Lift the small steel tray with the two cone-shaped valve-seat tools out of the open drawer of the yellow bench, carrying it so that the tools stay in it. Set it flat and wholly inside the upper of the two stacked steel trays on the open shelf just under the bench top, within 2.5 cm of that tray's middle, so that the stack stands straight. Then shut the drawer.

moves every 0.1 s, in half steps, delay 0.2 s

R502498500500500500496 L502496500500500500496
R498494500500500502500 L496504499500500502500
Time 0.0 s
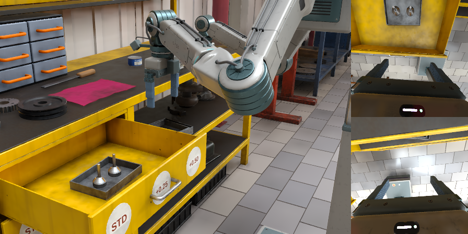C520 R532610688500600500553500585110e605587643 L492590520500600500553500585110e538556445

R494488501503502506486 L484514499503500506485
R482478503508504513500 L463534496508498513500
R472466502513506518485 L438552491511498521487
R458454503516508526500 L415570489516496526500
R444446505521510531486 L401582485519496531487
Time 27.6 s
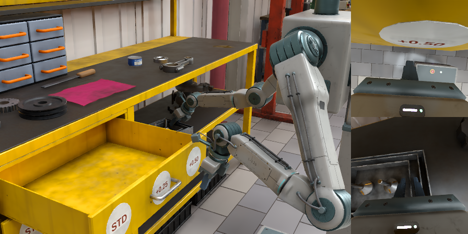C520 R497693743449575541565504576020e594630666 L524668533470594517551500586000e596637456

R613478436504504497500
R622488428504504497515 L502498500
R624492426
R620494429502502500525
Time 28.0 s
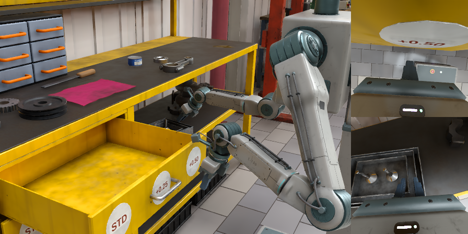C520 R508686736450576543567502574020e609642659 L524668533470594517551500586000e596637456

R612494436
R593496445500500500505
R569498459
R544498473
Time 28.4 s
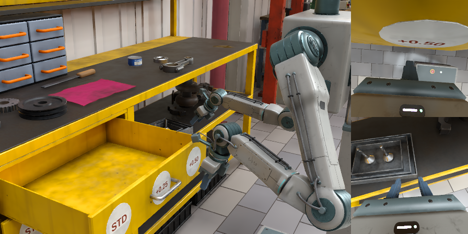C520 R528685725451575545568500574045e629651650 L524668533470594517551500586000e596637456

R524498486
hold
hold
hold
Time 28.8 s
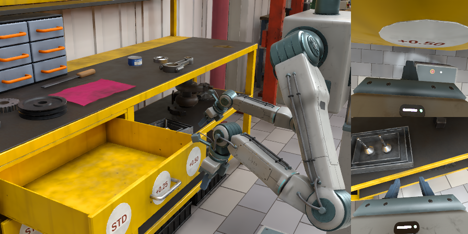C520 R536685720451575544568500574050e639653647 L524668533470594517551500586000e596637456

R502498500
hold
hold
R500500500
R500502502
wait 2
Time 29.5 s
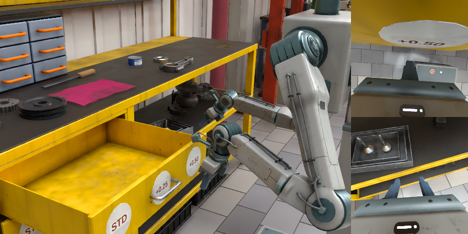C520 R537685719452576544568500574050e640653647 L524668533470594517551500586000e596637456

R500498500
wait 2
R502496500 L502496500
R502486500e498490498 L502486500e498488498
R502468500e498472498 L502470500e498470498
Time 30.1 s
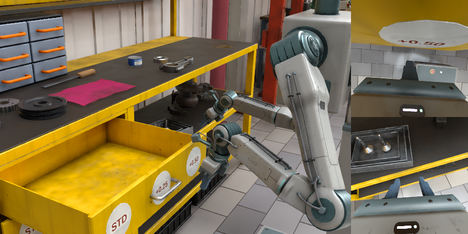C520 R537685720451575544568500574050e639653647 L524668533470594517551500586000e596637456

R502450500e498456498 L500450498e495454497
R500436500e498446500 L502438498e493444497
R502432500e498444500 L502434500e493442497
R500438500e498444500 L502438500e496444499
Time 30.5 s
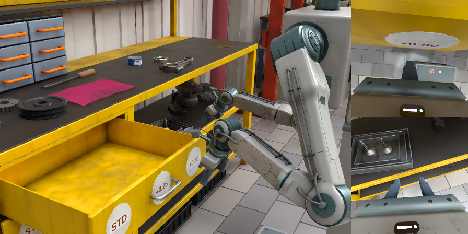C520 R537682720452576544568500574050e639650647 L524665533470594517551500586000e596633456

R502452500e497446496 L500452500e507446503
Re497462496 L500470500e509462505
R502486498
hold
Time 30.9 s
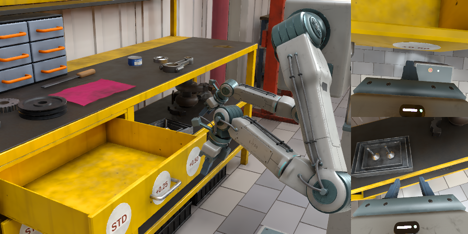C520 R537672720452575544568500574050e639641647 L524655533470594517551500586000e595624455

hold
L502496498
L500496484500500498500
L495494468497500494500
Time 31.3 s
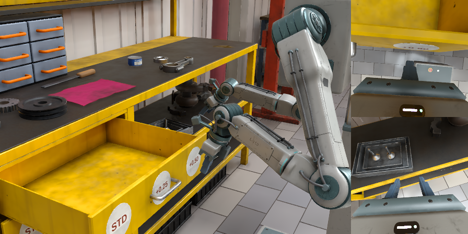C520 R537670720452576544568500574050e639638647 L524654533470594517551500586000e596622456

L485490446495500493500
L475488431495500491500
L462488425495500491500
L445486430497500492500
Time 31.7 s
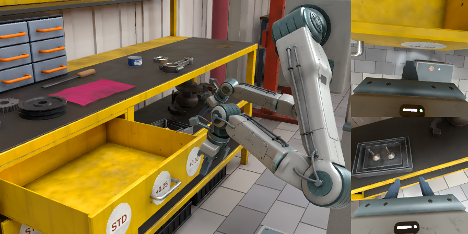C520 R537670720451575544568500574050e639638647 L522653528473595516551500586000e589616447

L433488450497500494500
L434490480497500496500
L442494505
L456494517
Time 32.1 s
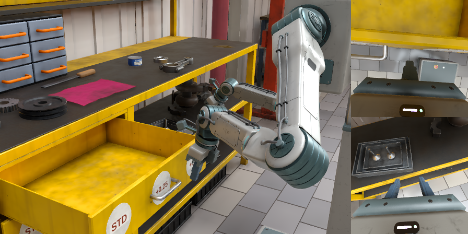C520 R537670719452575544568500574050e639638647 L513651518477596514551500586000e562588428

L463496522
L462496526502500502500
L448498532503500506500
L424498546506500511500
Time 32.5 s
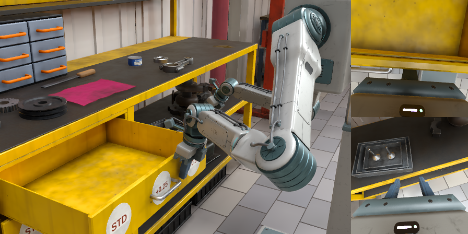C520 R537670719451575544568500574050e639638647 L506651520478597513551500586000e558592431

L408498557508500513500
L396498563508500515500
L393498565508500515500
L391498568509500517500
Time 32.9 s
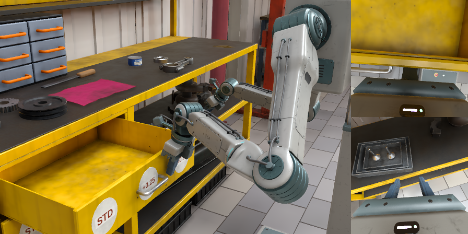C520 R537670719451575544568500574050e639638647 L494651527473595516551500586000e559606441

L391498568509500517500
L391498568509500517500
L393498565510500515500
L394498563510500515500
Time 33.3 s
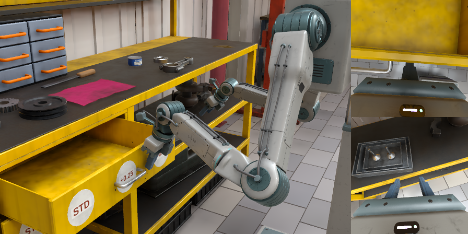C520 R537670719451575544568500574050e639638647 L477651537466592520551500586000e555621459

L400498560508500515500
L404498557508500515500
L411498554508500515500
L419498549508500515500
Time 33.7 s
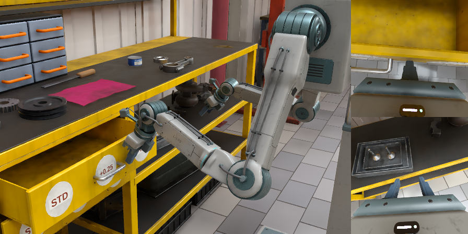C520 R537670720452575544568500574050e639638647 L460651547459588524551500586000e549628476

L428498544506500513500
L435498538505500509500
L443496535505500507500
L450496530
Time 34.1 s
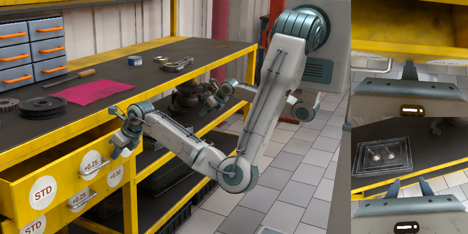C520 R537670720451575544568500574050e639638647 L447652555452583528551500586000e544631488

L456496527
L461496524
L467496521
L473496518
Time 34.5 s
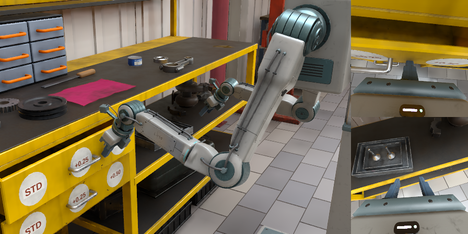C520 R537670720451575544568500574050e640638647 L439652560451582529551500586000e539631495

L476496516
L480496513
L483496511
hold
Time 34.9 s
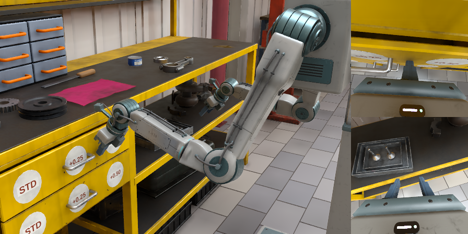C520 R537670720452575544568500574050e640638647 L434652563451582529551500586000e536630500

L487498508500500502500
hold
L489498506
hold
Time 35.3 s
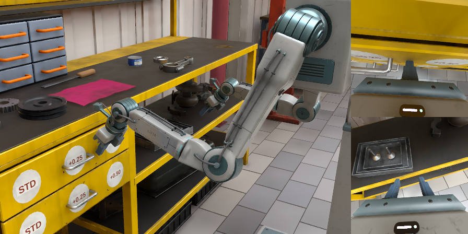C520 R537670719451575544568500574050e640638647 L434651563452583529551500586000e535630502

hold
L496494503
L506490497
L522482486
L545472475503500504529
L568464459
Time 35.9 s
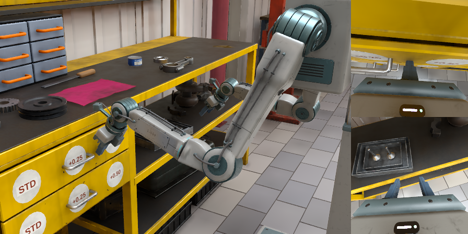C520 R537670720452575544568500574050e639638647 L434651563452583529551500586000e535630502

L583460451500500500540
L583460451500500500540
L574466458500500500540
R500500502 L556474469500500500540
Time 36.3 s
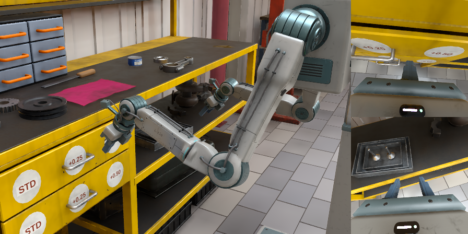C520 R537670720451575544568500574050e640638647 L442647558450582529551500586000e539630492

L541480477500500500540
L524488486500500500527
hold
hold
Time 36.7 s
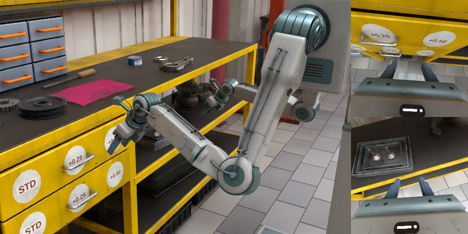C520 R537670720451576544568500574050e640638647 L452642552450582529551500586075e544628481

hold
L502496500
hold
hold
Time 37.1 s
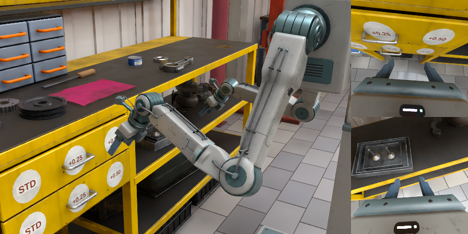C520 R537670720451576544568500574050e639638647 L453642551450582529551500586080e545628479

hold
L500496500
hold
hold
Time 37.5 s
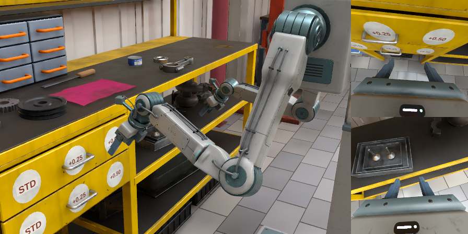C520 R537670720451575544568500574050e639638647 L454642551450582529551500586080e545628479

hold
